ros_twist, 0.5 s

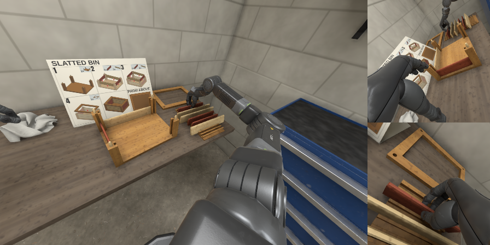R 428 -668 50, 0 0 -100, 94 -35 0, 3, tips 16 37 124, 25 55 125, 2 55 125, -10 40 61, -21 39 56. L 578 21 213, 1 -35 -94, -2 94 -35, 96, tips 15 12 123, 21 -106 124, 4 -106 125, -13 -107 122, -28 -104 102. Base. Head -54 36. Camera 124 -74 476, 37 -66 -65, -80 -58 13

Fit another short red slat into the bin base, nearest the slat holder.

right_twist: {linear: {x: -0.001, y: -0.001, z: 0.032}, angular: {x: 0.00, y: 0.00, z: 0.00}}
right_gripper: {position: 0.000}
right_thumb: {thumb_x: 0.000, thumb_y: 0.000, thumb_z: 0.000}
right_index: {index_x: 0.000, index_y: 0.000, index_z: 0.000}
right_middle: {middle_x: 0.000, middle_y: 0.000, middle_z: 0.000}
right_ring: {ring_x: 0.000, ring_y: 0.001, ring_z: -0.006}
right_little: {little_x: -0.001, little_y: 0.002, little_z: -0.005}
left_twist: {linear: {x: 0.000, y: 0.000, z: 0.000}, angular: {x: 0.00, y: 0.00, z: 0.00}}
left_gripper: {position: 0.096}
left_thumb: {thumb_x: 0.000, thumb_y: 0.000, thumb_z: 0.000}
left_index: {index_x: 0.000, index_y: 0.000, index_z: 0.000}
left_middle: {middle_x: 0.000, middle_y: 0.000, middle_z: 0.000}
left_ring: {ring_x: 0.000, ring_y: 0.000, ring_z: 0.000}
left_little: {little_x: 0.000, little_y: 0.000, little_z: 0.000}
cmd_vel: {linear: {x: 0.000, y: 0.000}, angular: {z: 0.000}}
head: {pan: 0.00, tilt: 0.00}
